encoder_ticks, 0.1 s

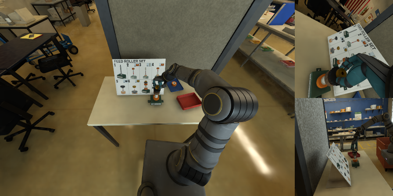R joints 19 19 31 102 22 35 -55, 511 144 1000, 0 -2 -100, 65 76 -2, 21, tips 11 23 104, 20 56 105, 5 57 105. Torso joints 545. Base. Camera 14 166 1510, 61 6 -79, 10 -100 0
2259,2264,2404,3205,2297,2449,1417,21,11,23,104,20,56,105,5,57,105,545,0,0,2048

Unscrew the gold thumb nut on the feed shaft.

2299,2444,2476,2988,2250,2739,1083,7,12,42,98,18,45,102,5,47,102,545,0,0,2048
